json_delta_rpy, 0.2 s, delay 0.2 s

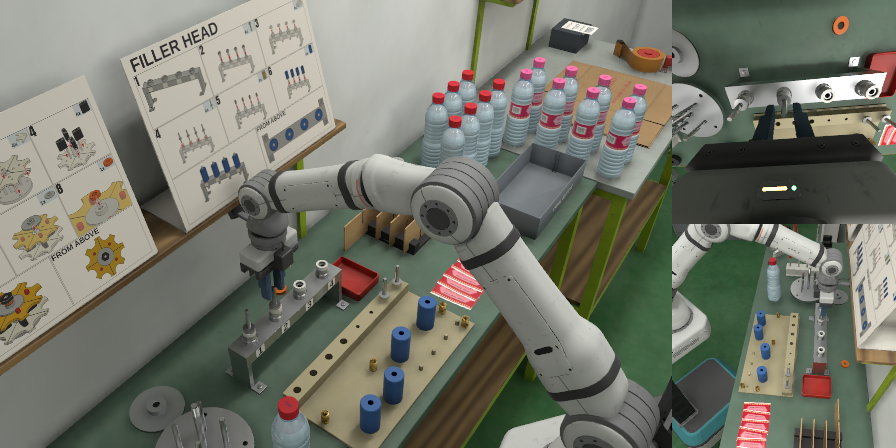R 462 -482 175, 0 0 -100, -79 -61 0, 25. Base. Camera 589 449 1084, -21 -75 -63, -96 27 -1

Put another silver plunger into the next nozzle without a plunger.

{"arm": {"position": {"x": -32.7, "y": -6.0, "z": 2.0}}}
